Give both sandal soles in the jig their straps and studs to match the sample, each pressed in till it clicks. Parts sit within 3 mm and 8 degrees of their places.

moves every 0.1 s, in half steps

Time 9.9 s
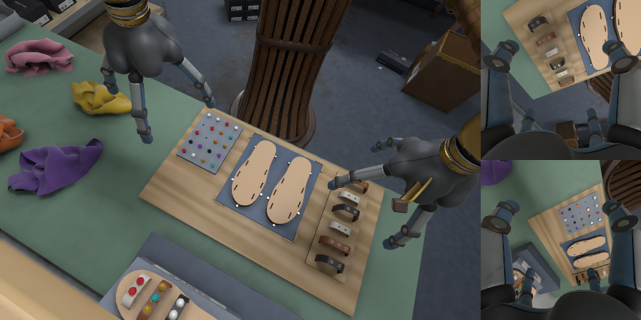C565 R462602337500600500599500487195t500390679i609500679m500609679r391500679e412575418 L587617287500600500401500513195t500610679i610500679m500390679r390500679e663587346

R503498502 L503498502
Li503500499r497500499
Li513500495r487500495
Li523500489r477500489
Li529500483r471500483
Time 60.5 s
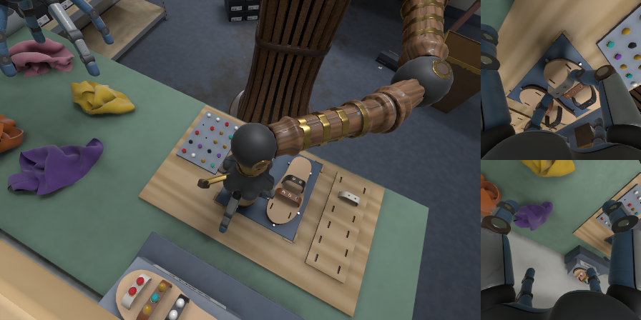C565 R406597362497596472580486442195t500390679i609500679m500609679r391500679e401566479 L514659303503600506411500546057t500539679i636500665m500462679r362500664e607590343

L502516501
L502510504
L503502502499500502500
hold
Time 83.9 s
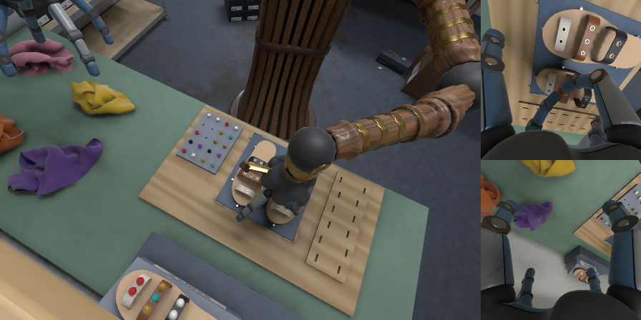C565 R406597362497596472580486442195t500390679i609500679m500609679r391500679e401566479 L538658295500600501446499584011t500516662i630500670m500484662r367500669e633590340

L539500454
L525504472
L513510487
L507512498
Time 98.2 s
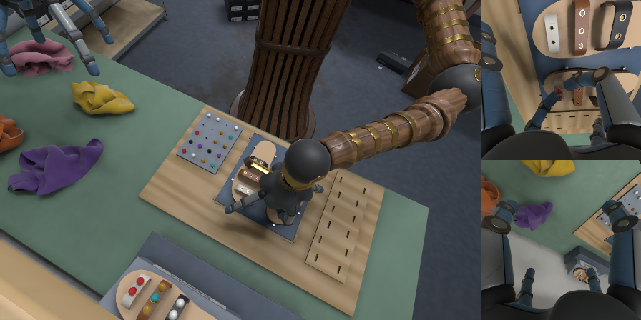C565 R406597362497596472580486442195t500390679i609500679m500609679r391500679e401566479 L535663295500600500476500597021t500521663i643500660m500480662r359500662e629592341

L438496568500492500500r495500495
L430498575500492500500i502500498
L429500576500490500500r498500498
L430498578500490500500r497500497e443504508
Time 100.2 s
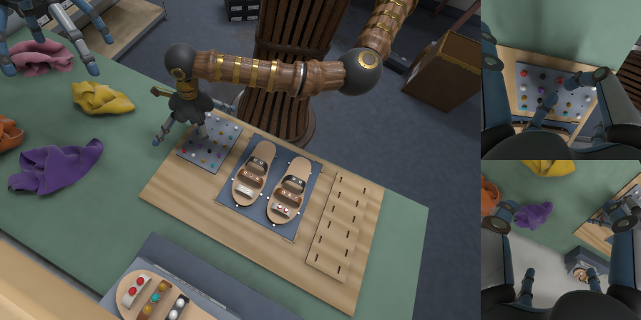C565 R406597362497596472580486442195t500390679i609500679m500609679r391500679e401566479 L472670359500600500450500587022t500521663i644500660m500479662r355500659e577598356

L503506502
hold
hold
hold
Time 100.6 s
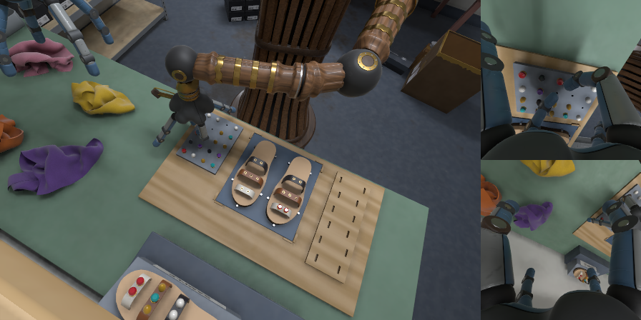C565 R406597362497596472580486442195t500390679i609500679m500609679r391500679e401566479 L473671359500600500450500587022t500521663i644500660m500479662r355500659e577598356

L500508500
L500518500
L502526501e492508507
L502526501
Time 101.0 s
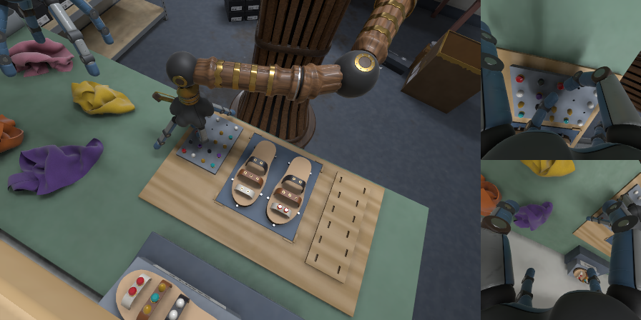C565 R406597362497596472580486442195t500390679i609500679m500609679r391500679e401566479 L472675359500600500450500587022t500521663i644500660m500479662r355500659e577600357

L502522501
L503516502t500498500i502500498m500502500r499500499
L503508502t500495500m500504500
L502504501m500504500
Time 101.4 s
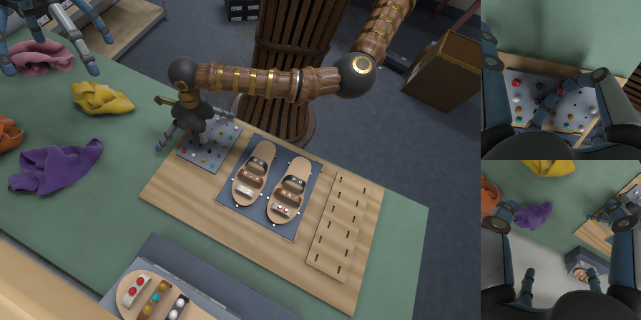C565 R406597362497596472580486442195t500390679i609500679m500609679r391500679e401566479 L472679359500600500450500587016t500518662i643500661m500482662r356500659e577602357

Lt500496501i503500497m500504501
Lt500496501m500504501
Lt500501500m499500500
Lt500501499i502500498m500500499r499500499
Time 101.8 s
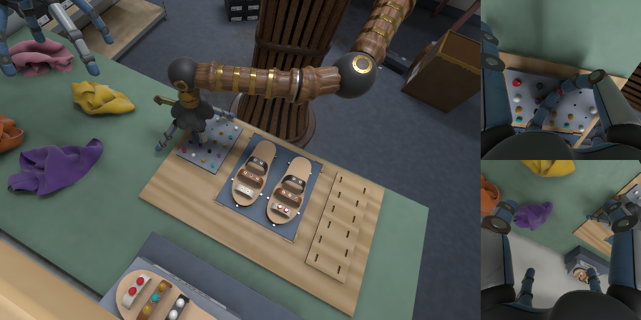C565 R406597362497596472580486442195t500390679i609500679m500609679r391500679e401566479 L472679359500600500450500587012t500515663i642500661m500484663r356500660e577602357

Lr500500499
Li502500498r501500500
L503498502t500499500i502500498m500501500
L503490502i500500499m500501499r499500499
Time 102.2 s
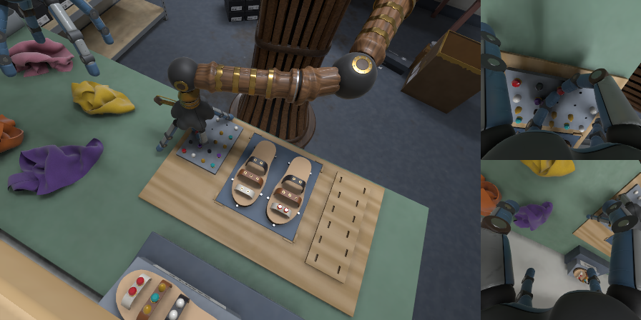C565 R406597362497596472580486442195t500390679i609500679m500609679r391500679e401566479 L472679359500600500450500587013t500516662i640500663m500484662r362500665e577602357

L503478502i499500501m500502499r499500499
L502458501t500498499i499500500r499500500
L503442500i500500499e495472496
L510436490i499500500r499500499e502464491
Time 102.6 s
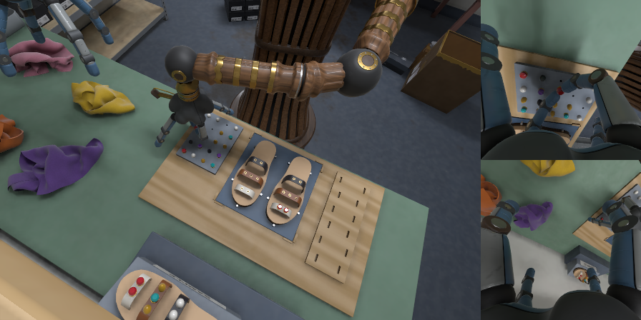C565 R406597362497596472580486442195t500390679i609500679m500609679r391500679e401566479 L472669359500600500450500587012t500515662i636500665m500484662r363500665e577598356

L519438479i494500504r502500501e510468487
L531454461r504500503e520480485
L543470442i494500504r505500503e533486481
L553486430r505500503e540490478
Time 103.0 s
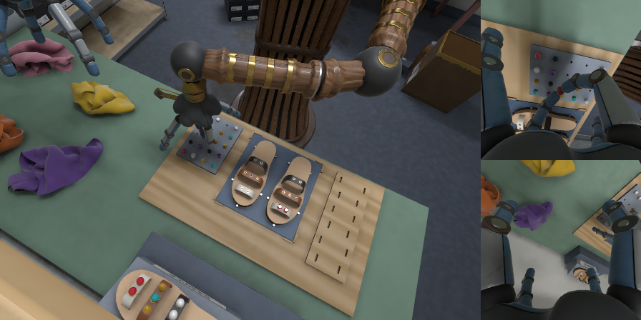C565 R406597362497596472580486442195t500390679i609500679m500609679r391500679e401566479 L478661350500600500450500587012t500515662i631500669m500484662r366500667e584593352

L557496425
L557498425i499500501r503500502
L557498425
L558498424e540496486
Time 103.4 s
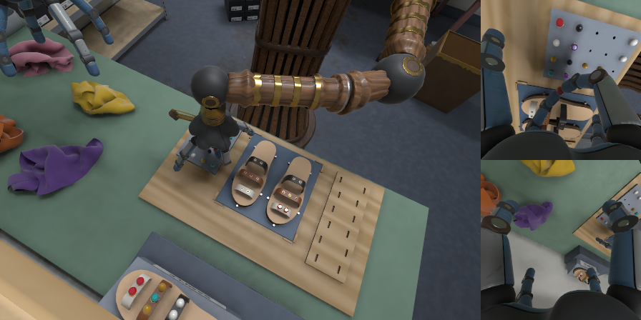C565 R406597362497596472580486442195t500390679i609500679m500609679r391500679e401566479 L492661331500600500450499587012t500515662i630500670m500484662r371500670e595593347

L560498422e537490486
L558498424
L557498425
L553498430
